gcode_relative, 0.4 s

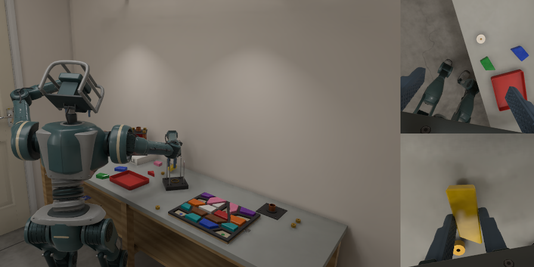R 574 -404 36, 0 -1 -100, -39 -92 1, 31. L 478 149 374, 0 0 -100, 35 -94 0, 110. Base. Camera -1274 -541 764, 97 -2 -26, -1 -100 4

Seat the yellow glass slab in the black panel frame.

T1 G91 G1 X-59.2 Y-59.9 Z54.0 A0.2 B0.0 C-11.4 S0.5
